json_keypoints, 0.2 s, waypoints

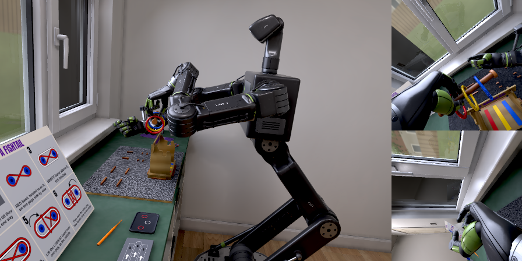R 605 -33 211, -2 88 47, 91 21 -36, 11, tips 17 28 106, 18 65 108, 7 43 74, -10 40 66, -21 39 59. L 459 40 259, 6 -3 -100, -100 -3 -6, 9, tips 15 -34 125, 24 -59 125, 6 -57 125, -10 -43 56, -22 -42 51. Base. Camera 285 1239 515, 1 -97 -24, -99 -3 10
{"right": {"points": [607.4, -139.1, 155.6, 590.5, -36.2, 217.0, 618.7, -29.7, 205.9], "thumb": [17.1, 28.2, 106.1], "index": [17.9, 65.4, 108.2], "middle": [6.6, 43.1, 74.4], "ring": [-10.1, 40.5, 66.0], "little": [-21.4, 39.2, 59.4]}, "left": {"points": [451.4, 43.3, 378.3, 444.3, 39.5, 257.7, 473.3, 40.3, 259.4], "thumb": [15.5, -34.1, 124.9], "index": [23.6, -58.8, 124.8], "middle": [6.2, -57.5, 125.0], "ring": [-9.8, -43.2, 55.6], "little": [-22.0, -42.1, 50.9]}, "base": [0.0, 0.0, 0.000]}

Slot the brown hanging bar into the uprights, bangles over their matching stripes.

{"right": {"points": [607.2, -138.7, 156.2, 590.4, -35.8, 217.5, 618.6, -29.3, 206.5], "thumb": [17.0, 28.1, 106.1], "index": [17.9, 65.4, 108.1], "middle": [6.6, 43.1, 73.2], "ring": [-10.1, 40.3, 65.3], "little": [-21.1, 39.2, 59.4]}, "left": {"points": [400.6, 25.3, 351.2, 391.8, 19.6, 231.2, 411.8, 19.3, 231.4], "thumb": [15.4, -46.0, 120.4], "index": [22.4, -53.7, 123.5], "middle": [6.0, -51.8, 122.4], "ring": [-9.9, -43.4, 55.5], "little": [-21.3, -41.3, 51.6]}, "base": [-0.1, 0.2, 0.000]}
